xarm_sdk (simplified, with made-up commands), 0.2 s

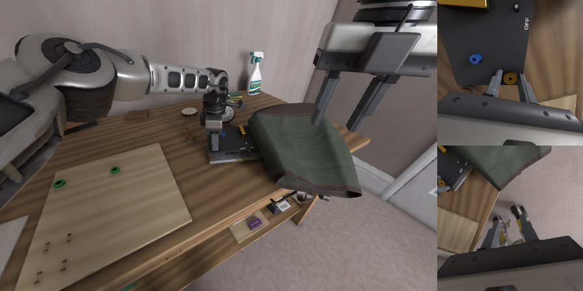R 346 -184 1061, 0 0 -100, -34 -94 0, 41. L 559 12 853, 0 0 -100, -100 4 0, 34. Base. Head 0 38. Camera 126 0 1180, 79 0 -61, 0 -100 0
right.set_servo_cartesian([345.7, -184.3, 1061.5, -180.0, -0.3, -20.2])
right.set_gripper_position(316)
left.set_servo_cartesian([558.6, 11.9, 852.6, -179.8, -0.1, -92.4])
left.set_gripper_position(261)
base.move(0.0, 0.0, 0.0)
head.move(0.1, 37.9)

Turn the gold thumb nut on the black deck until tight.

right.set_servo_cartesian([345.8, -184.1, 1061.6, -180.0, -0.3, -20.1])
left.set_servo_cartesian([558.1, 11.8, 853.1, -179.8, -0.2, -80.4])
head.move(0.2, 37.9)
